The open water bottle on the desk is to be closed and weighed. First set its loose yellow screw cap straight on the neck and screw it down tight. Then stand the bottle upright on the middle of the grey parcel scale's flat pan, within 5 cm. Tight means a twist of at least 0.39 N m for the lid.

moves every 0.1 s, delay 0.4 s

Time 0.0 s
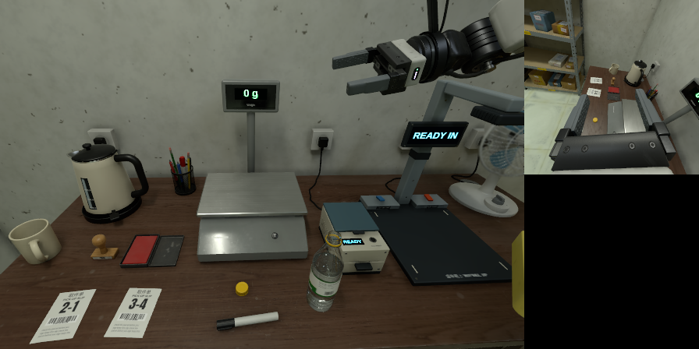C531 R528516348402521498491469595068

hold
R498504498501498497500
R495511494501495493500
R491525489505489486500
R487541483510482477500
R487551482517476472500
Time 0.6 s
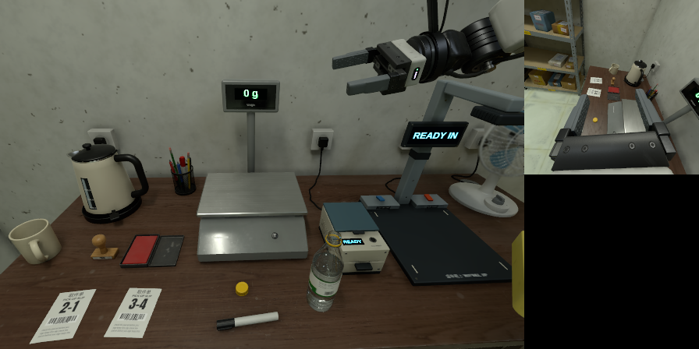C531 R528516347402521497491469595068

R489554484524472470500
R489552491528470472500
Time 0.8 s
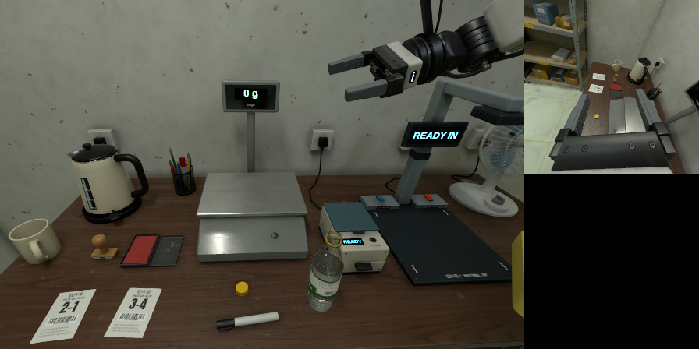C531 R526521345405531491480468593068

R487547498530469476500
R484541503532467481500
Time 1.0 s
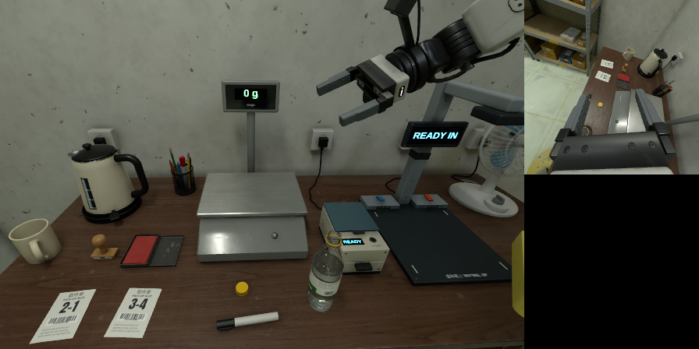C531 R523532341416551480458464583068

R479535506533465485500
R473531506532463488500
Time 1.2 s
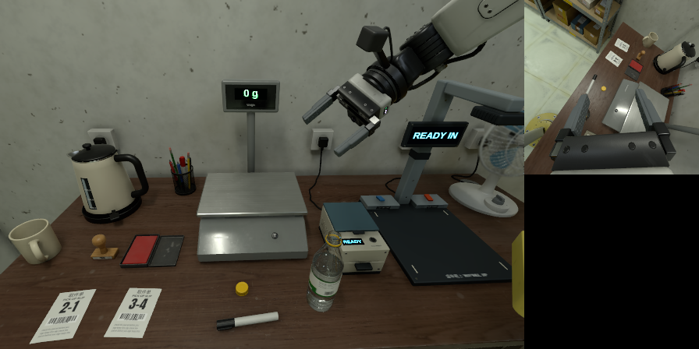C531 R521543339434571476434460564068

R468527505530460492500
R466525503527457494497
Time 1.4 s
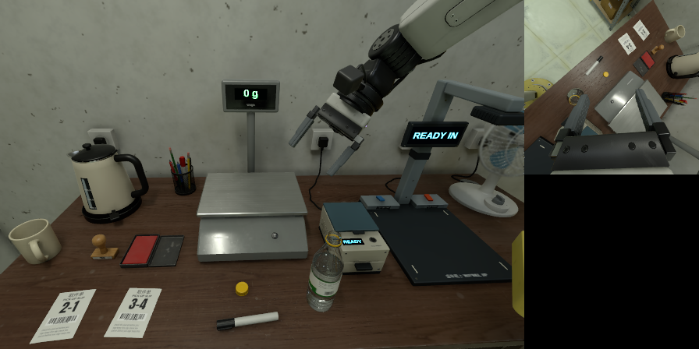C531 R518550339447582479420460544068

R465526501524455494500
R466530499520454492494
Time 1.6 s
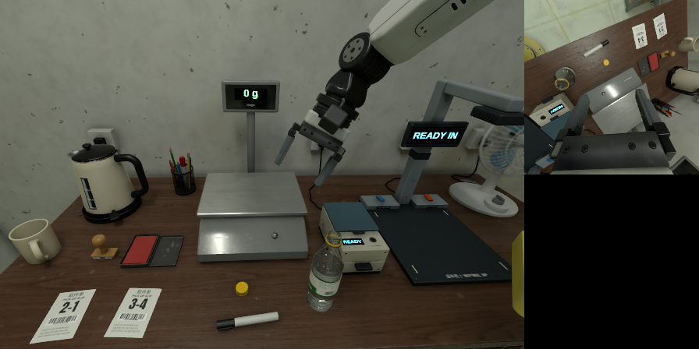C531 R512559341463592490407463503068

R470535498516453490500
R476542497512453488494
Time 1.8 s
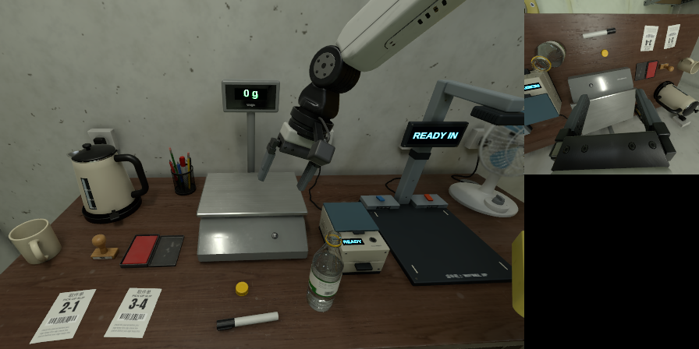C531 R506563341468595496408468476068

R483550498508452487500
R489556499504453487497
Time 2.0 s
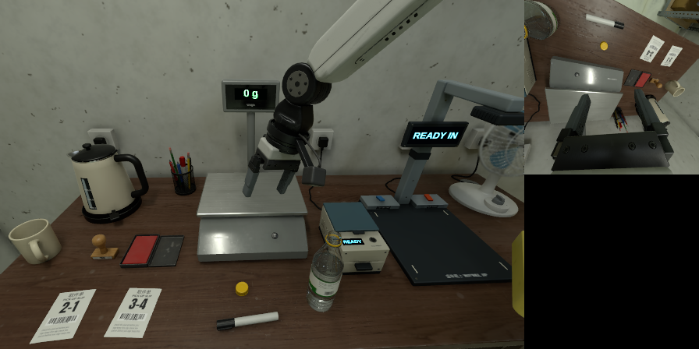C531 R497570341474597503425482436059

R494561500501454488500
R497563500500459490500
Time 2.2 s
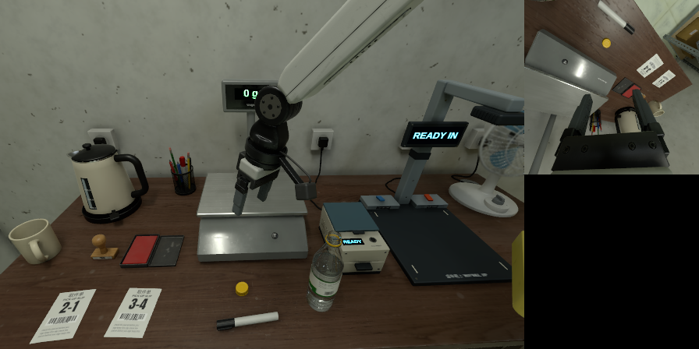C531 R493576341480598504444492418053

R499563500499468494500
R500558500499479497500
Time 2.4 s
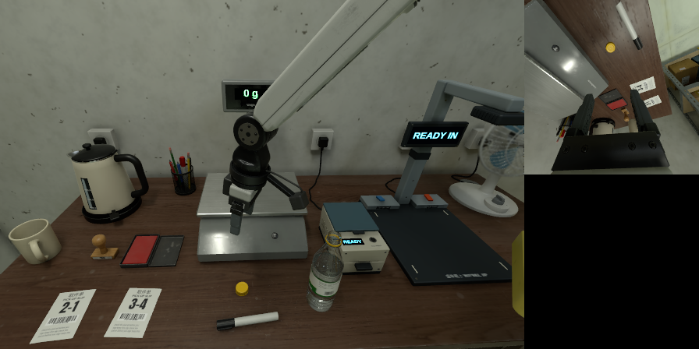C531 R490587340488599503475500403050

R502551500
R502538499
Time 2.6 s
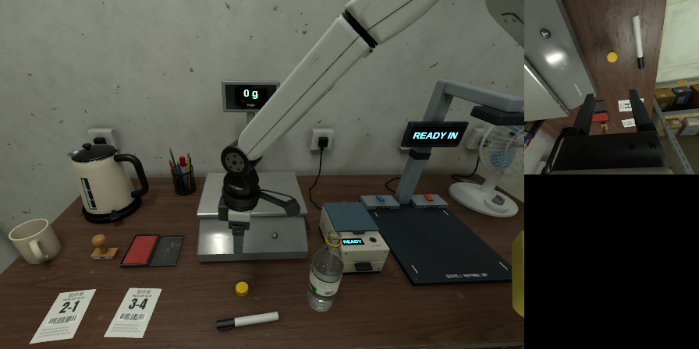C531 R489604340498600501514501401050

R502525499
R501513499
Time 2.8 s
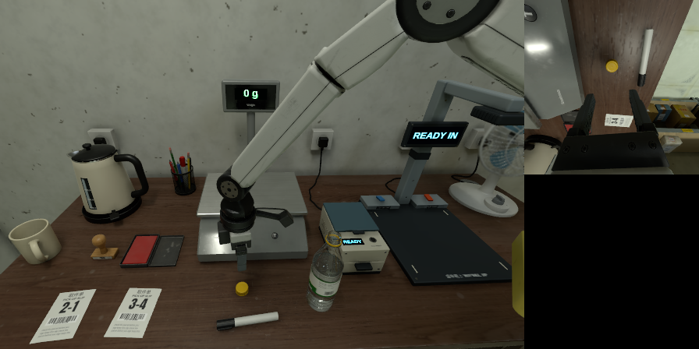C531 R488616340500600500530500405050

hold
R500501500
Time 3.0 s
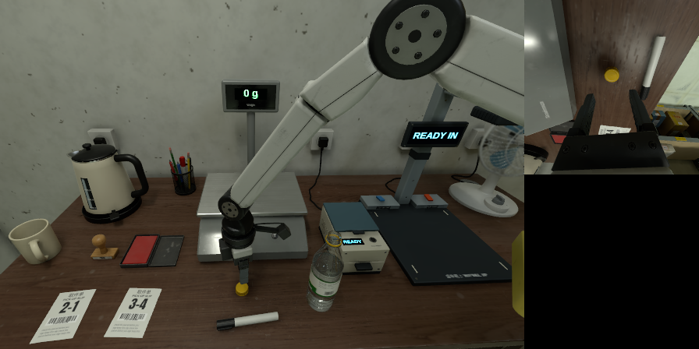C531 R489624340501600500532500405050

hold
hold
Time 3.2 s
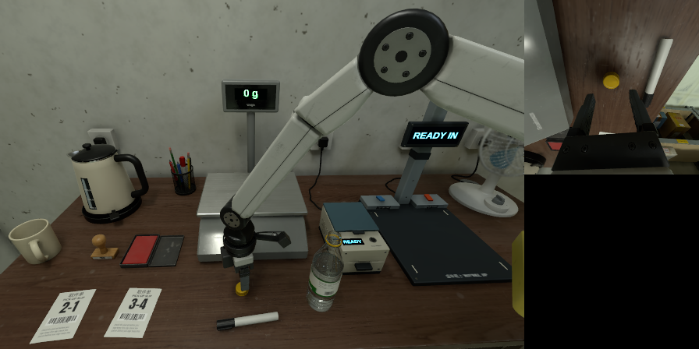C531 R489629340500600500532500405050

R500507501
R500515501
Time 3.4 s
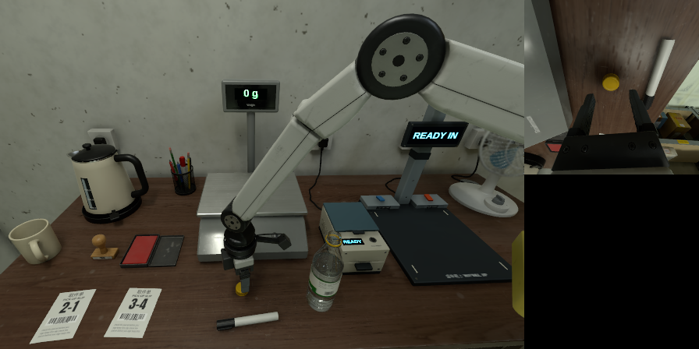C531 R489629340500600500532500405050

R500521500
R499521500
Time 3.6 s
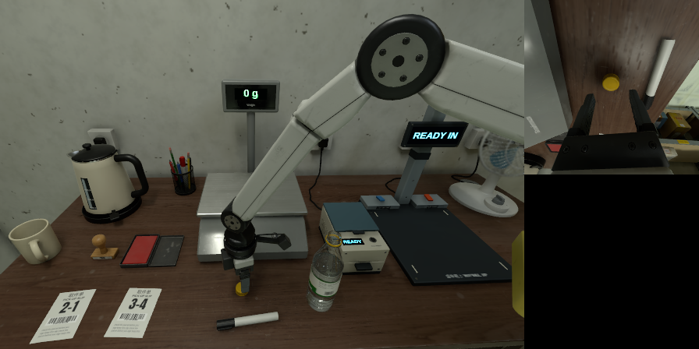C531 R489629340500600500532500405050

R500517500
R500511500500499500460
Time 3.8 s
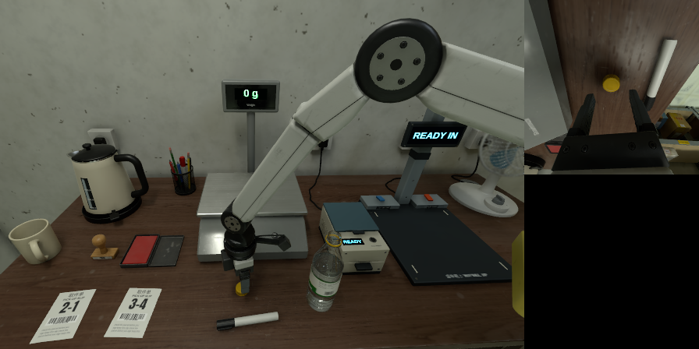C531 R489632340500600500532500405050

R500506500500499500460
R500502500500500500460
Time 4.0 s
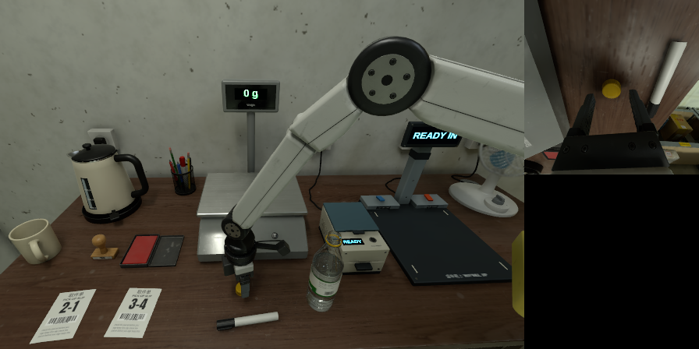C531 R489636340500600500532500405050

R500500500500500500469
R500499500
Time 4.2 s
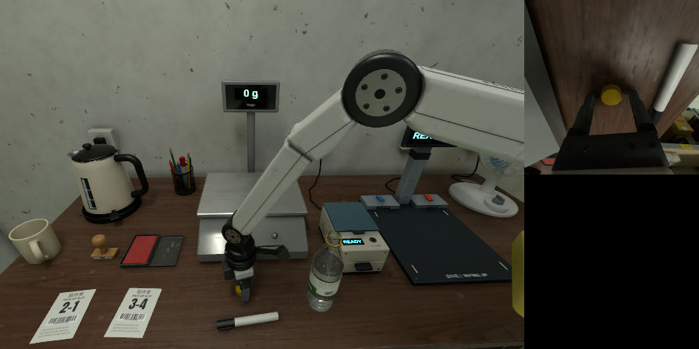C531 R489639340500600500532500405050

R500491500
R500480500500499500500
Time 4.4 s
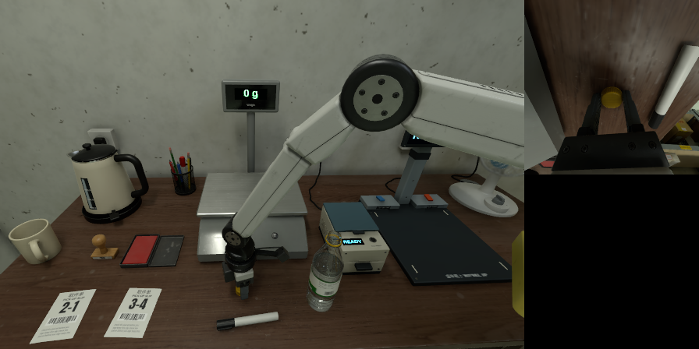C531 R489639340500600500532500405031

R500463500500490500500
R500449500500479500500
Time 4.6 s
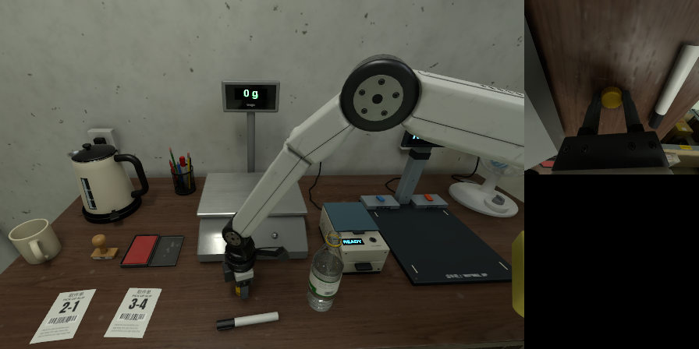C531 R489639340500600500532500405031

R500440500500468500500
R501437500500461500500
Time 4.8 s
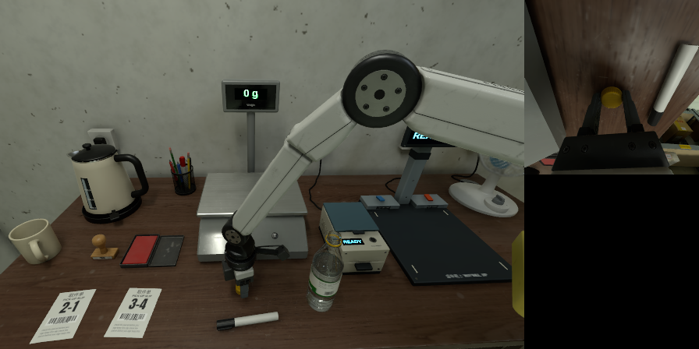C531 R489636340500600500533500406031

R503437500500456500500
R507439499500453500500
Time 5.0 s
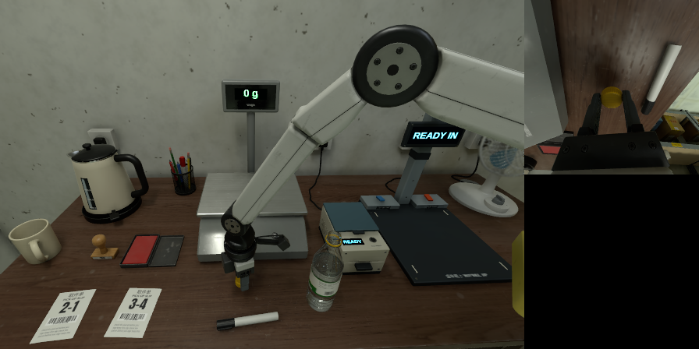C531 R489625340500600500546500411031

R515444498500451499500
R524448497500451499500
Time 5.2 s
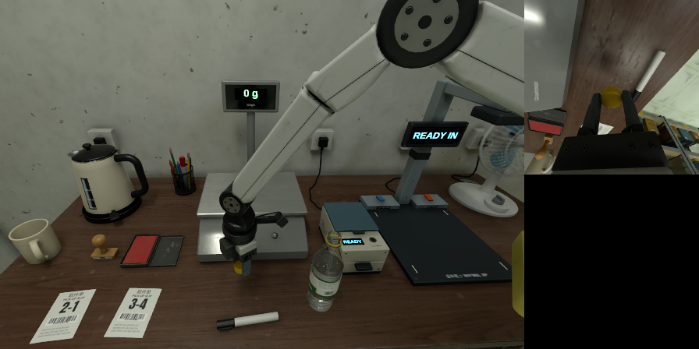C531 R489612340500600500568500427031

R534457496500452500500
R543466495500454500500
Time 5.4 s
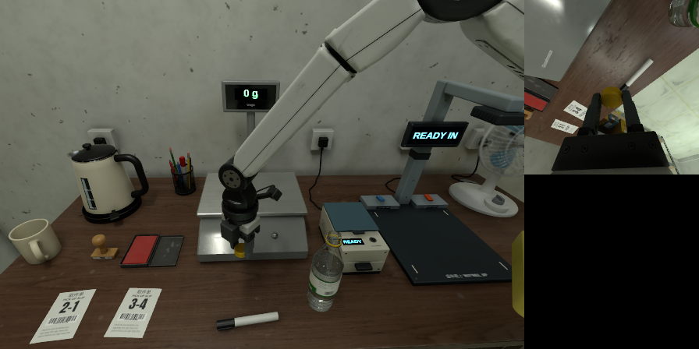C531 R491599340499600500589501454031

R552477495500456499500
R558486494500458499500
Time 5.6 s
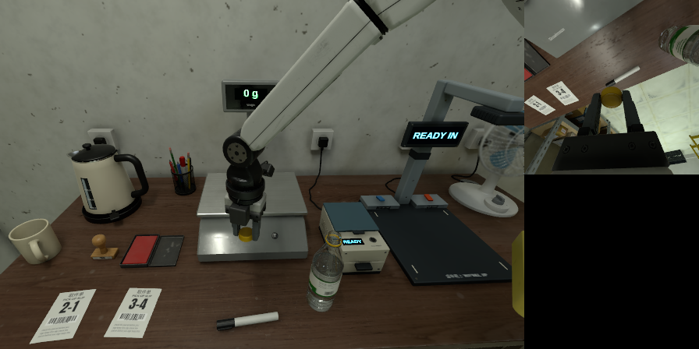C531 R495588339500600500599500488031

R559494493499464500500
R554500493499474500500
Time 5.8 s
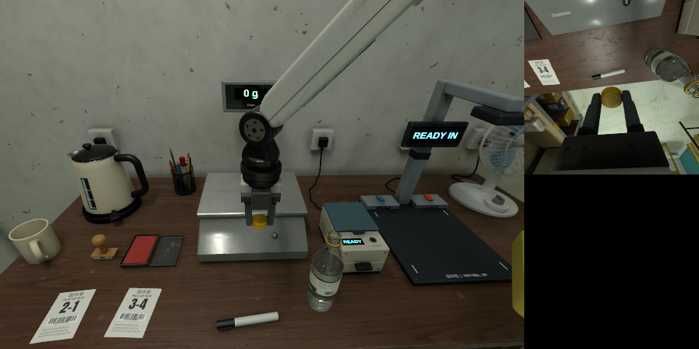C531 R504580338499600500598500521031

R543502495500484500500
R528502497
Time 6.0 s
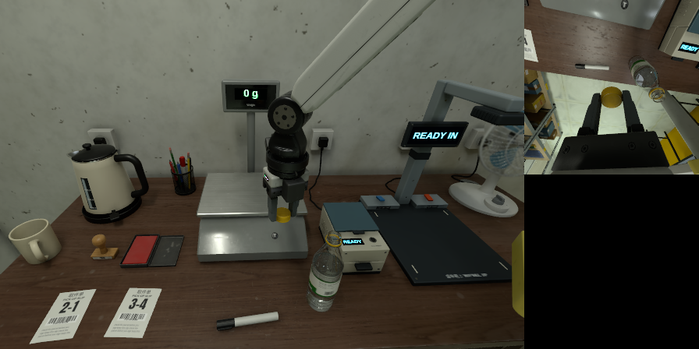C531 R516577337500600500587500549031

R515501499500498499500
R506501500
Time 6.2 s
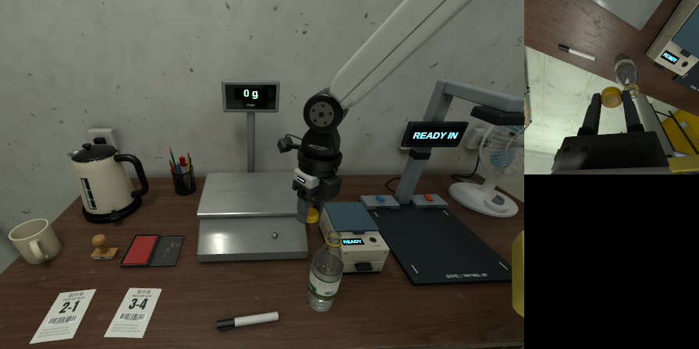C531 R525576336499600500578501563031

hold
hold
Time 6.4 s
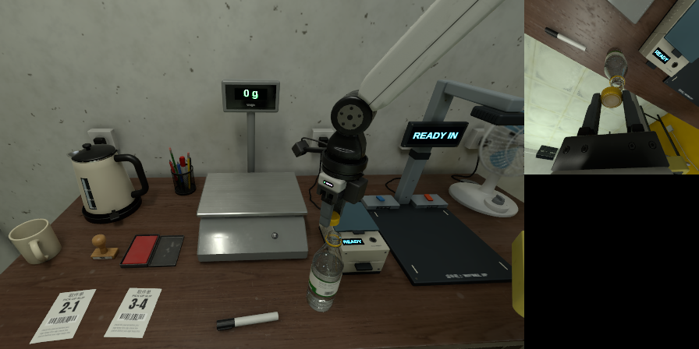C531 R534577335499600500571501570031

hold
R499506500
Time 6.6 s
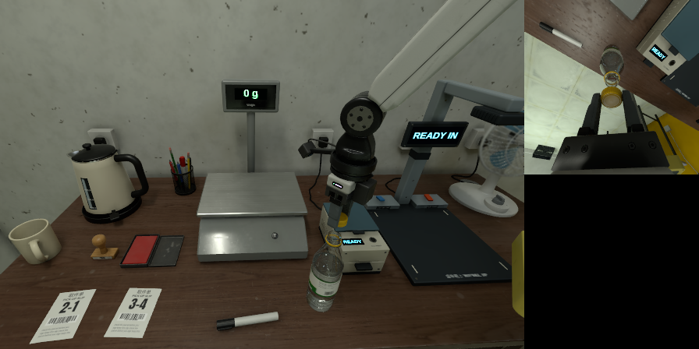C531 R536577335500600500571500571031

R499512500
R499516500
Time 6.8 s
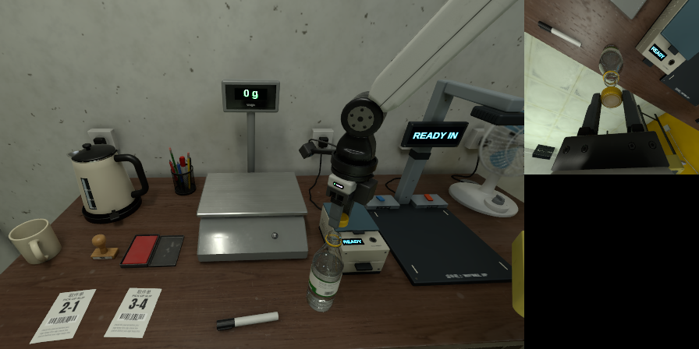C531 R536577335500600500571500571031

R500517500
R500515500
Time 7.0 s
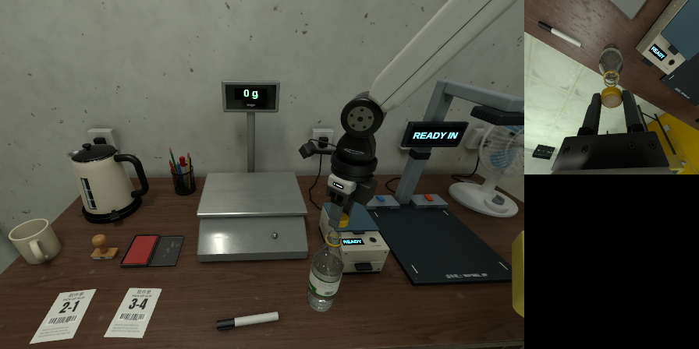C531 R536578335500600500571500571031

R500512500
R500509500
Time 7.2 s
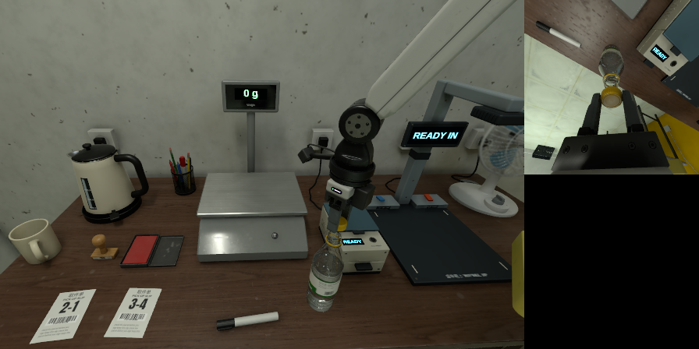C531 R536581335500600500571500571031

R500508500500501500500
R500506500500507500500
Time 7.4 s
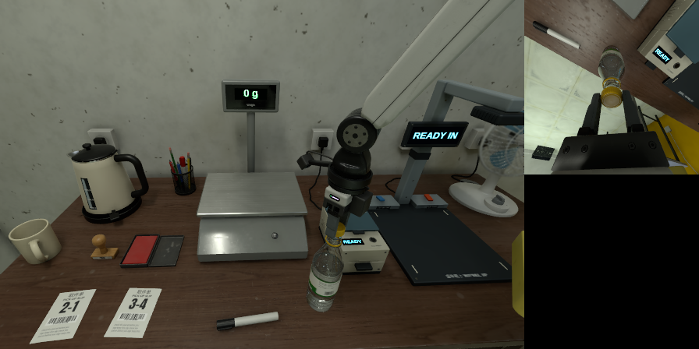C531 R536584335500600500571500571031

R500504500500515500500
R501504499500529500500
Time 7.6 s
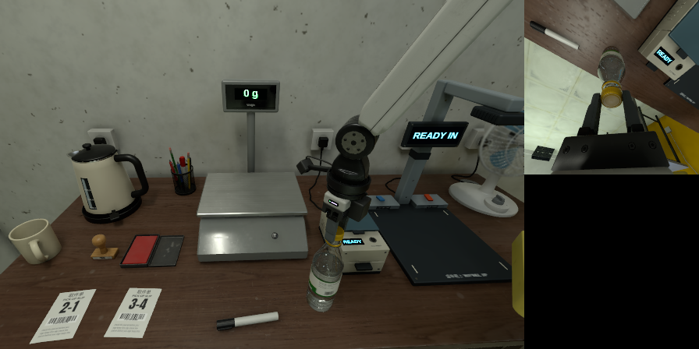C531 R536587335500600500571500571031

R501504499500542500500
R501505499500548500500
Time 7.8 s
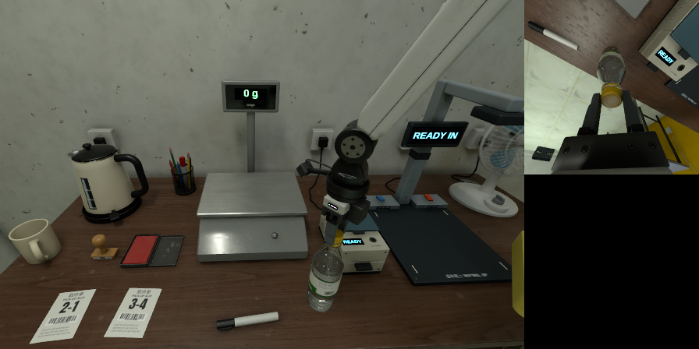C531 R536588335500600500573500568031

R501505499500550500500
R501506499500550500500
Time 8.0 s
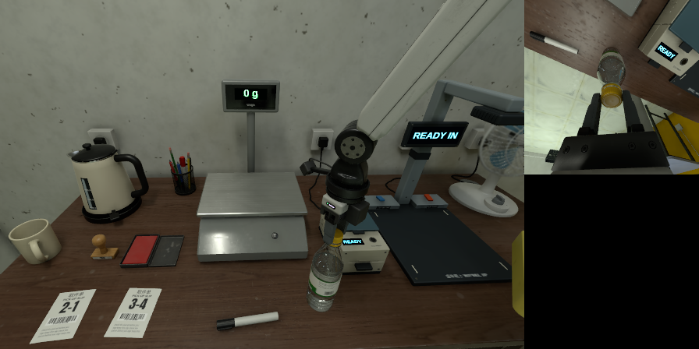C531 R536588335500600500581500559031

R501506499500550500500
R501507499500550500500
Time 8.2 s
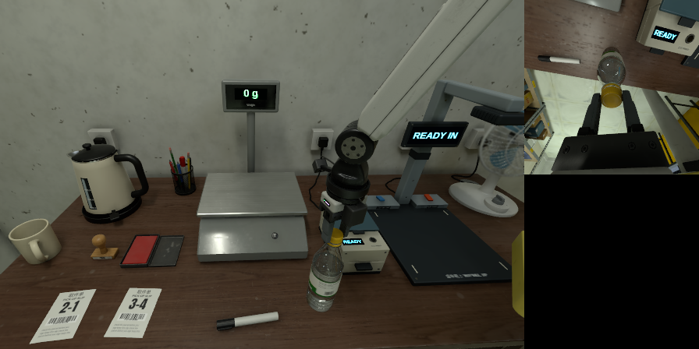C531 R536588335500600500598500522031

R502507499500550500500
R502507499499550500500
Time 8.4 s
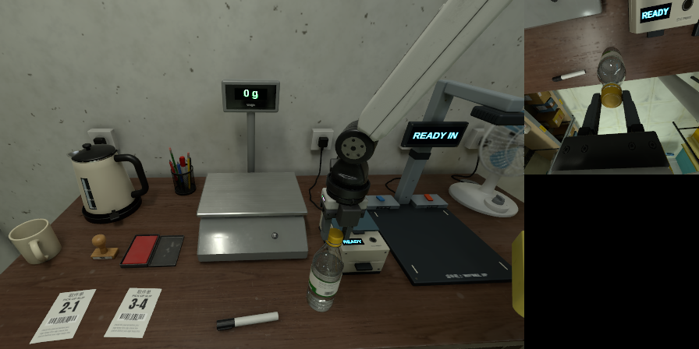C531 R536588335500600500600500495031

R502508499499550500500
R502508499500550499500
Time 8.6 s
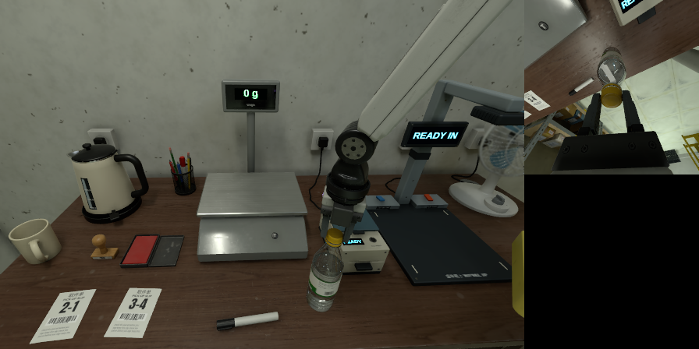C531 R536588335500600500592500461031

R502509499500550499500
R502509499500550499500
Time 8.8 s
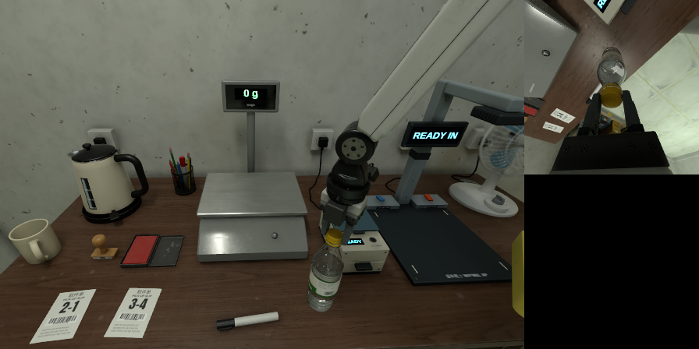C531 R536588335500600500573500431031

R502509499500550499500
R502510499500550499500
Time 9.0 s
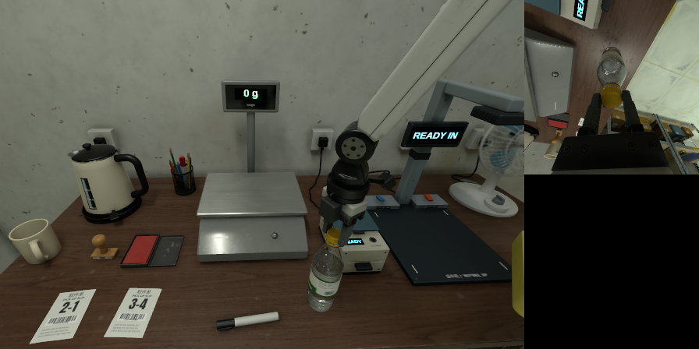C531 R536588335500600500536500407031

R502510499500551500500
R503510499500551499500
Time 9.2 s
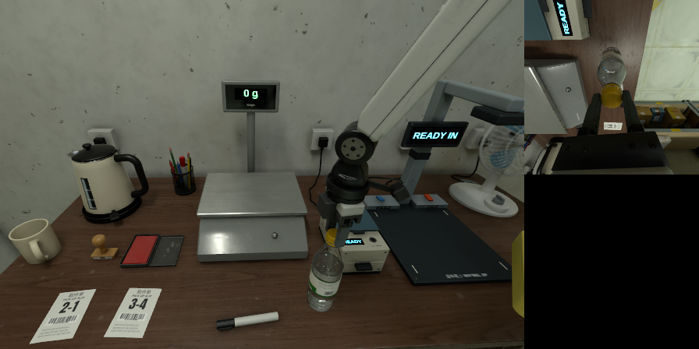C531 R536588335500600500501500400031

R503511499500550499500
R503511498500550499500
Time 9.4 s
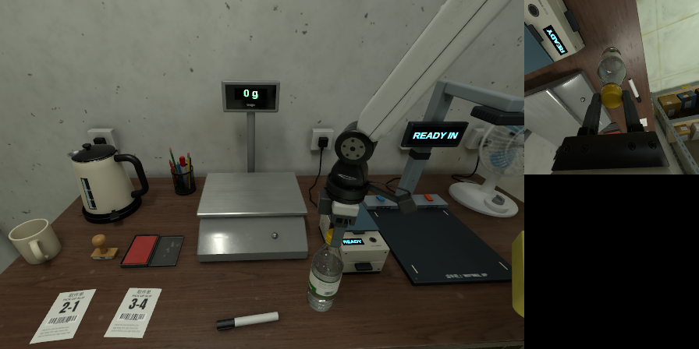C531 R536588335500600500467500406031

R503511498500550499500
R503511499500550499500
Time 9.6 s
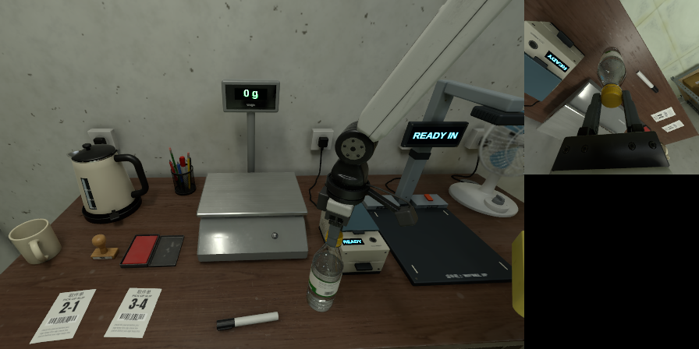C531 R536588335500600500435500424031

R503511499500550499500
R500500500500488500500
